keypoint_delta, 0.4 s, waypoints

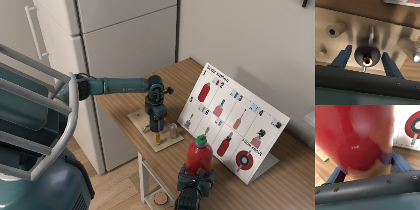R 146 1010 756, 26 32 91, 96 -1 -27, 91. L -11 1034 1025, 0 100 0, 49 0 -87, 72. Base. Camera 1075, 0 67 74, 100 0 0

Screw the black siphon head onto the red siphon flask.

R500500500511500497490499503 L500500500486501525514500476 B500500500
